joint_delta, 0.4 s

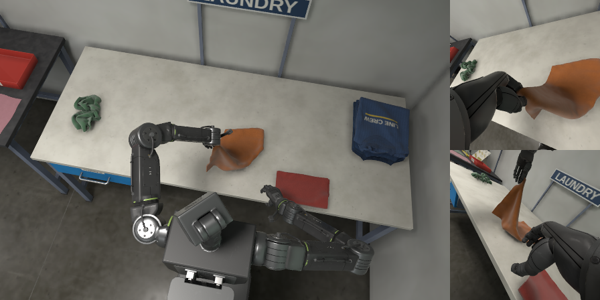R joints 27 77 -71 130 5 -22 67, 377 -182 974, 14 28 -95, 84 48 26, 46, tips 13 10 105, 18 68 105, 3 69 105, -10 69 102, -23 71 92. L joints 110 20 -130 96 80 -58 126, 557 83 1062, -8 -30 -95, -72 -64 26, 0, tips 11 -49 98, 18 -46 105, 3 -44 104, -11 -41 102, -24 -42 92. Torso joints 865. Base. Camera -168 -63 2467, 45 6 -89, 18 -98 2

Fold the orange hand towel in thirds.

R500500500500501500500499t500500500i500501500m500500500r500501500l500500500 L487492506460511503470500t505489493i499515493m501506497r500500500 B489500500
